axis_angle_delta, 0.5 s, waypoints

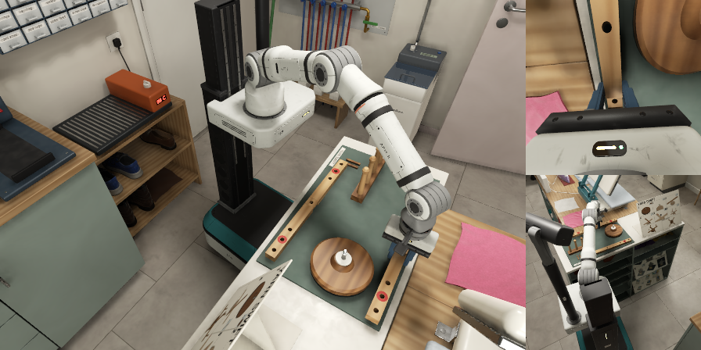R 728 -246 33, -1 0 -100, -99 -13 1, 29. Base. Camera 783 -826 820, -47 52 -71, 76 65 -2

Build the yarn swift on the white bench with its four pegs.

position: -1.6 -3.1 8.6; rotation: -0.01 -0.01 -1.00 15.7; gripper: 0.0
base: 0.0 0.0 0.0
